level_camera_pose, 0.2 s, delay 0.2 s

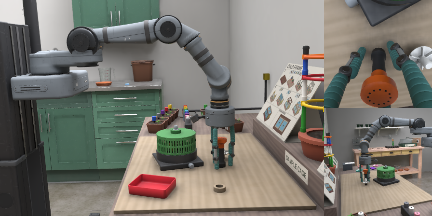R 191 411 1146, 1 100 0, -46 0 89, 52. Base. Camera 439, -1 18 98, 100 4 0
R548603537501600500454500589052 B500500500

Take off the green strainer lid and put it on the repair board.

R548598537501600500463500593054
